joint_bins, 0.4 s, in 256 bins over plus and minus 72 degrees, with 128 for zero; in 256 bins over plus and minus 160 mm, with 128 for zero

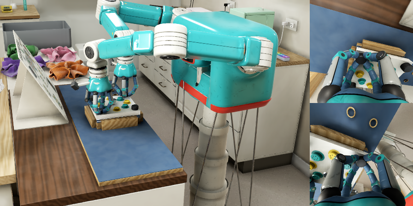R joints 95 41 -85 115 96 -77 -62, 364 -81 83, -1 0 -100, -89 45 0, 17, tips 0 -16 121, 16 0 122, 0 15 122, -15 0 121. L joints 103 26 -97 74 -69 73 29, 500 38 84, -1 -1 -100, 83 -56 -1, 18, tips 0 15 121, 16 0 121, 0 -16 122, -15 0 121. Torso joints 448. Base. Camera 847 1300 656, -37 -84 -39, -92 39 3

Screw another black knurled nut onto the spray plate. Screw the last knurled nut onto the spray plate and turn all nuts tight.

131 128 125 128 129 131 206 5 128 131 126 124 128 123 128 124 123 132 128 124 123 128 135 128 121 133 54 5 128 125 125 125 128 124 128 132 124 132 128 122 129 128 128 128
